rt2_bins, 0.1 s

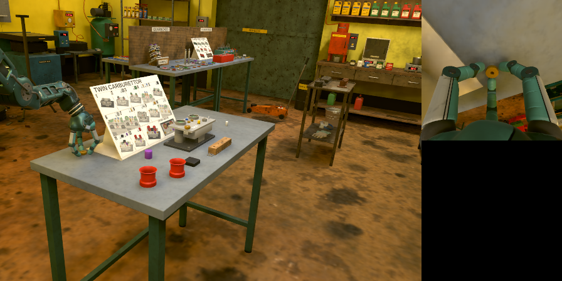R 128 488 16, 0 0 -100, -98 -19 0, 31, tips 0 -24 152, 21 12 153, -20 12 153. Base. Camera 751 -653 545, -10 93 -35, 99 13 7

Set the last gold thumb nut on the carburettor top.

0 128 128 128 128 128 128 218 128 129 128 127 127 128 129 127 128 128 128 128
